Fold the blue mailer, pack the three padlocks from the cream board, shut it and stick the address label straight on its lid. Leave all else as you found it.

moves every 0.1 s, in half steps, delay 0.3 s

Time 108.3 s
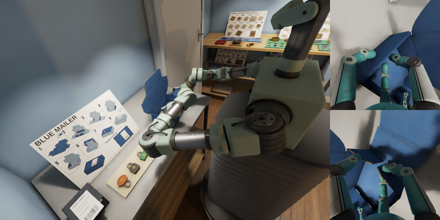C540 R506653464452585522575553460038t500433646i508497643m494497641e587629489 L482651418446579531428438533021t500515645i527486645m492496642e475610341

L494504484t500484490i476512488m512507492
Lt500486492i480510491m510505494
L496502491500496500500t500489494i483508493m506504496
Lt500491495i487505495m503502498
Lt500493497i490504497m501501500
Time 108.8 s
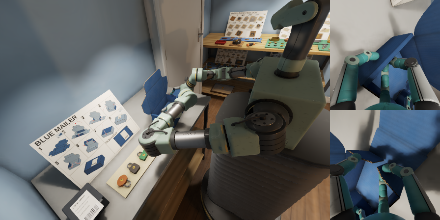C540 R506653464452585522575553460039t500433646i508497643m494496641e587629489 L481652416445579527429438533008t500509643i522489643m498499639e475610342

Lt500495498i492502498m499500501
Lt500496499i494501499m497499502
Lt500513500i499500500m500500499
Lt500515501
Lt500527507m501500500
Lt500527506i499500500
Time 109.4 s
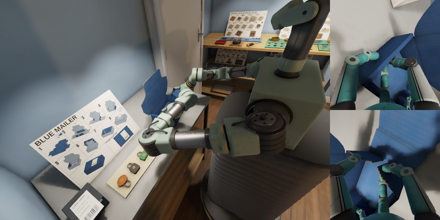C540 R506653464452585522575553460039t500433646i508497643m494496641e587629489 L481652415444578527429438533010t500510644i523489644m497497640e475609342

Lt500527504
Lt500528501
Lt500528498
Lt500528496i499499500m502500499
Lt500516496i499500500
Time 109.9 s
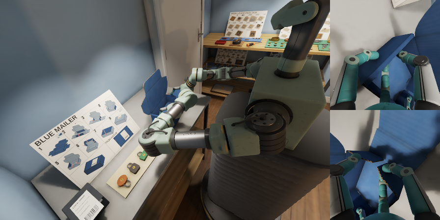C540 R506653464452585522575553460039t500433646i508497643m494496641e586629489 L481652415444579527428438532033t500543649i524489644m496498640e475609342

Lt500502498
Lt500494500
Lt500493501
hold
hold
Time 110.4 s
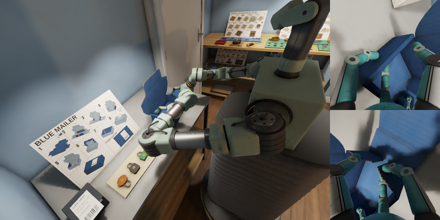C540 R506653464452585522575553460039t500433646i508497643m494496641e586629489 L481652415444579527428438532052t500570646i524489644m495499640e475609341

R501506496 L497498495506492500500
R499506496 L497498495513482499500
R498506493 L497498495515476492500
R498506493 L497498497511476484500
R498506493 L494498498501482473500
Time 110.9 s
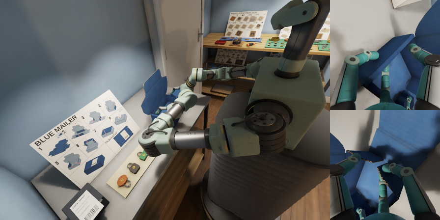C540 R506653464452585522575553460039t500433646i508497643m494496641e586629489 L481652415444578527428438531048t500565647i524489644m495499640e475609341

R500506494 L494500498492490467500
R500506494 L494500498491496473500t500504500i498499499
Lt500506500
Lt500506501
L499504498498500493500t500503501
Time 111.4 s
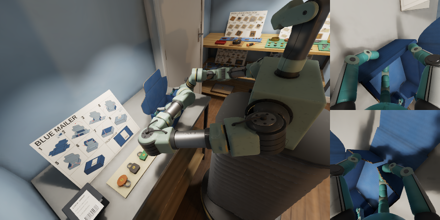C540 R505653463452585522575553460039t500433646i508497643m494496641e586629488 L481652415449583523419445518050t500567646i524490645m495498641e474608341

hold
hold
hold
L501502498498508506500
L501502498499514510500e505518497
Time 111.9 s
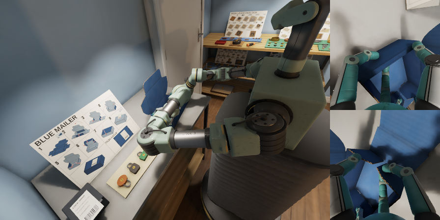C540 R505653463452585522575553460039t500433646i508497643m494496641e585629488 L480652415455587521415451519055t500575647i524490644m494498640e474607341

L501506498498514508500
L501510498496510501500
L499514496493508494500t500487500
L500518494490508491500t500484499
L498520491490508491500t500483499
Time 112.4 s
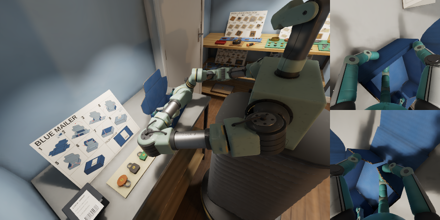C540 R505653463452585523575553460039t500433646i508497643m494496641e585629488 L480652415453585523418448524055t500576646i523489644m494499640e474608341

L500524492489508489500t500477500
Lt500473503
L503522490492504490500t500478505
hold
hold
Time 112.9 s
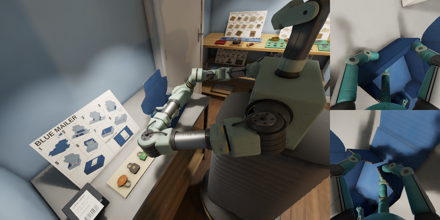C540 R505653463452585522575553460039t500433646i508497643m494496641e585629488 L480653415455587521419450531052t500571643i523489644m494499640e474608340

hold
hold
hold
hold
hold
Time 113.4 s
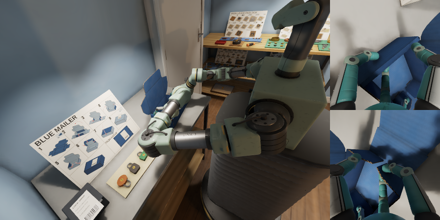C540 R505653463452585522575553460039t500433646i508497642m494496641e585629488 L480652415454586522420450532052t500571645i523489644m495498640e474609340

Lt500493502m509504496
Lt500492504m514506491
Lt500490505
Lt500485507
Lt500486504i495499499m506499497
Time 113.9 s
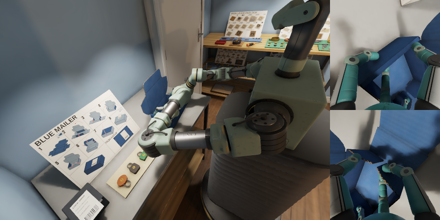C540 R505653463452585522575553460039t500433646i508497642m494496641e585629488 L480653415455587522420450532052t500573645i523489644m496500640e474609340

Lt500494501i493499498m504498499
Lt500502497
hold
hold
hold
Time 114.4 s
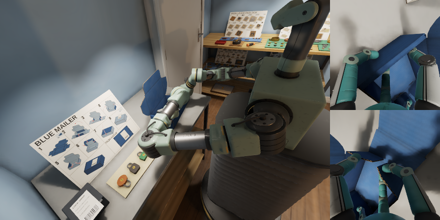C540 R505654463452585522575553460039t500433646i508497642m494496641e585629488 L480655414458589519418454533045t500561650i525490644m502504635e474609340

hold
Lt500511499
Lt500514498
Lt500517497
Lt500518495
Lt500517495
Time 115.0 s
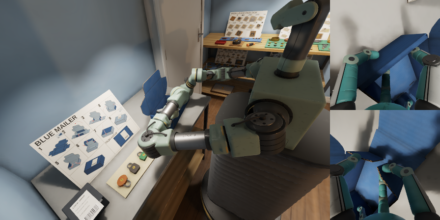C540 R505654463452585522575553460039t500433646i508497642m494496641e585629488 L480655414459589519417455533048t500565648i525491643m502504636e474609340

Lt500515495
Lt500510497
hold
hold
hold
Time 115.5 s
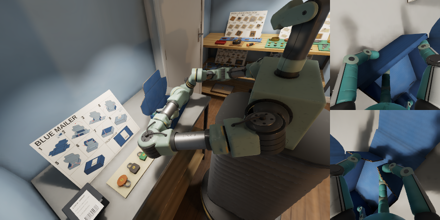C540 R505654463452585522575553460039t500433646i508497642m494496641e585629488 L480655414459589519417455533062t500586644i525491643m502504636e474609340

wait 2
R501506496 L502500499502502507500
R500506494 L504500499504504516500
L507500498510504525500t500495502
R500506492 L507502498515498529500t500492504
R500506492 L505500497519488520500t500493503e508526500
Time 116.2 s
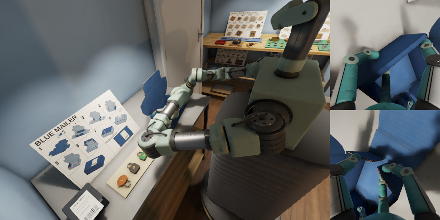C540 R505654463452585522575553460039t500433646i508497642m494496641e585629488 L480655414458588520418453534063t500588643i525491643m502504636e474609340

R500506492 L502500499519478505500
R498506491 L500500500511478489500i494500499m506499497
R500506492 L500500500502484478500
R500506492 L500500500t500505499
L500502500498496485500
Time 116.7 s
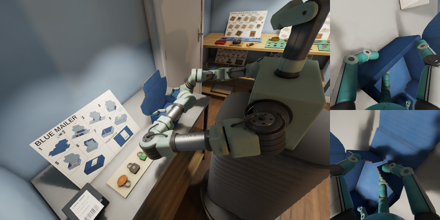C540 R505653462452585523575553460039t500433646i508497642m494496641e585629488 L480655414446580525423441524059t500582646i525490643m501503637e475612340

Lt500501500
Lt500500501
L502502499t500499500
hold
L502504499t500496500
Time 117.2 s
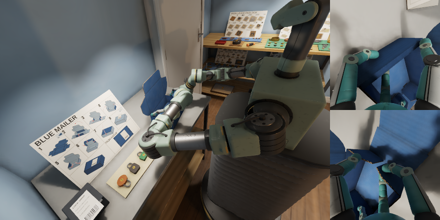C540 R504653461452585523575553460039t500433646i508496642m494496641e584629488 L480655414452585522417448520064t500590644i526491644m501503637e475611340

L502508499499500496500t500494501
L502512499498500493500
L505514497496500491500
L505518497497500489500t500495504
L505522497497500489500t500489507
L505522497497500489500
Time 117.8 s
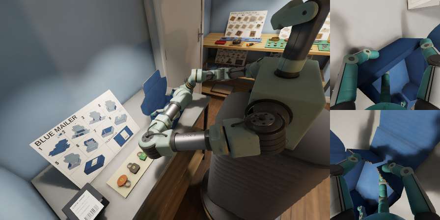C540 R504653461452585523575553460039t500433646i508496642m494496641e584629488 L480655414453586521416449520064t500589642i525491643m502503636e475611340

Lt500486508i494496500
Lt500481509i494497500
Lt500477509i494497499
L505520497
hold
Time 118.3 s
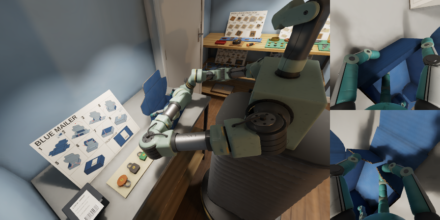C540 R504653461452585523575553460039t500433646i508496642m494496641e584629488 L480655414454586521416450520065t500592643i525492643m502504636e475611340

hold
L507524498494502484500
L507526498491502481500
L507528498489502478500
L507530498490502476500
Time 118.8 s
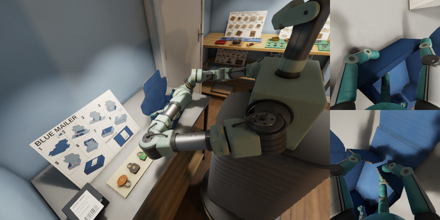C540 R504653461452585523575553460039t500433646i508496642m494496641e584629488 L480655414453586521416449519064t500590644i525492643m502503636e475611340

hold
L505530497491504479500
hold
hold
hold
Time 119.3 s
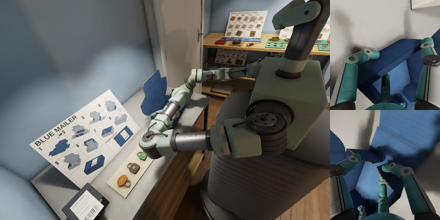C540 R504653461452585523575553460039t500433646i508496642m494496641e584629488 L480655414456588520414452520065t500592642i525492643m502503636e475610340

hold
Li510494500
Li509495499
Li508495498
Li506497499
Li502499500
Li500500501
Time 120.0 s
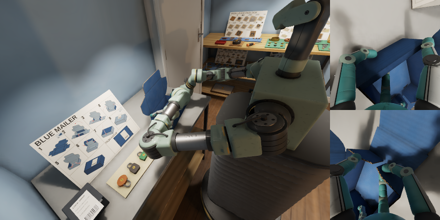C540 R504653461452585523575553460039t500433646i508496642m494496641e584629487 L480656414456588520414453520072t500593642i532487642m502504636e475611340

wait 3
L505524497495504495500
L505518497502504507500
L505512497507504519500e509532496
L507506498509504521500e507528496
L509502496503506511500i499501500
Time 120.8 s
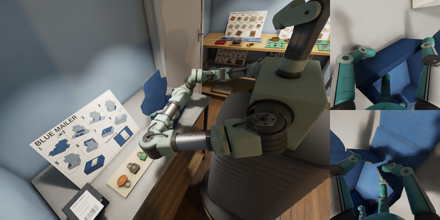C540 R504653461452585523575553460039t500433646i508496642m494496641e584629488 L480656414455587520414452519073t500593642i533487642m502504636e475611340

L509502496496508499500t500483506m505500497
Lm506501496
Lt499484506m507501496
Lt499484506
Lt499484506
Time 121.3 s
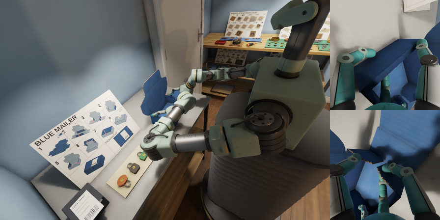C540 R504653461452585523575553460039t500433646i508497642m494496641e584629488 L480656414445580525422440517066t500584646i533487642m502502636e476614340

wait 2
L507504498
L507500498497506497500
L506498500
L506496500
L506494500498504499500
L506494500
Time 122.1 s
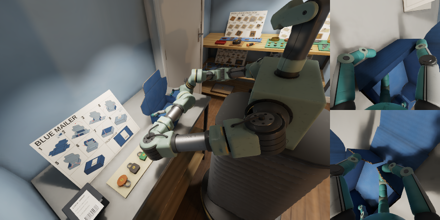C540 R504653461452585523575553460039t500433646i508496642m494496641e584629488 L480655414446580524421441519064t500584647i532488642m502501638e475613340

L506496500495506496500
L506500500492508492500
L506504500489508487500
L506506500490508485500
L506508502
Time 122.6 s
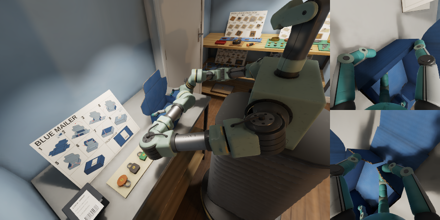C540 R504653461452585523575553460039t500433646i508496642m494496641e584629488 L479654414446581524421442520062t500581648i532488642m502498639e475612340

hold
hold
hold
L506514500492506490500
L508518500493506488500
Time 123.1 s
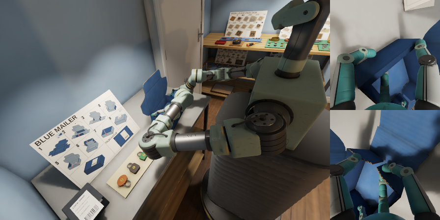C540 R504653461452585523575553460039t500433646i508496642m494496641e584629488 L480654413450583523419445522063t500582648i532488642m501499639e475611340

L508524500492506485500
L508528500490506485500m508503494
L509530498490506485500
L509532498488508482500
L509534498489508480500
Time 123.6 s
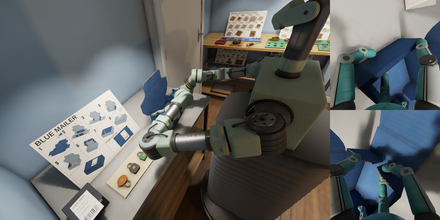C540 R504653461452585523575553460039t500433646i508496642m494496641e584629488 L480655413451584522419446522065t500585646i532488642m501500639e475611340

L507536498487508478500
L507538498485508477500
L507540496485508477500
hold
L505536495
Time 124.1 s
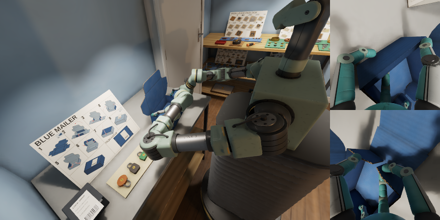C540 R505653461452585523575553460039t500433646i508496642m494496641e584629488 L481656413452585522418448524071t500592643i532488642m502504637e475612340

hold
hold
hold
L501502496498500493500i502494504
Li502492504
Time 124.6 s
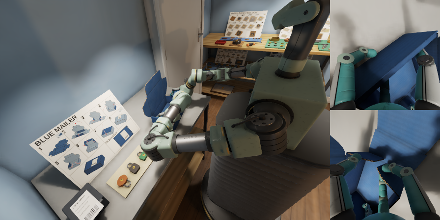C540 R504654461452585522575553460038t500434646i508497642m494496641e584629488 L482661413458589519416454529059t500572651i531490641m507503634e476614340

Li502489504
Li503486504
R501498498500500500500 L501498498500500500500i504483504
Li506482503
Li508481503
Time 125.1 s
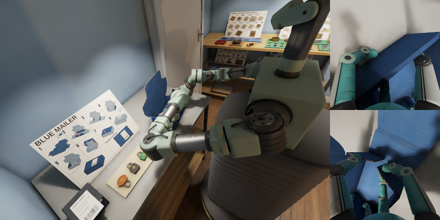C540 R504654461452585523575553460038t500434646i508497642m494496641e584629488 L481661413461590517415458530056t500569652i530490642m507502634e475613340

Li510481503
Li511483503m504502497
Li512486503m506503495
R501502496499500498500 Li513490502m508504493
R499504496497500495500 Li513493503m508504493
